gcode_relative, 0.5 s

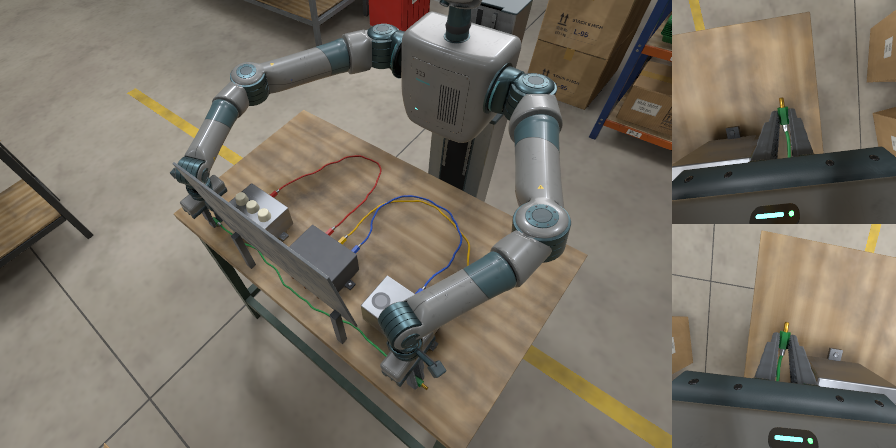R 772 -379 30, 0 -17 -98, -100 -1 0, 16. L 775 385 30, 0 18 -98, 100 0 0, 16. Base. Camera 1024 509 1041, -38 -45 -81, -65 75 -11

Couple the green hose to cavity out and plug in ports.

T1 G91 G1 X-27.8 Y0.7 Z109.6 A-0.1 B-0.3 C7.3 S0.4
T2 G91 G1 X-27.8 Y0.0 Z109.3 A-0.3 B0.0 C-7.5 S0.3
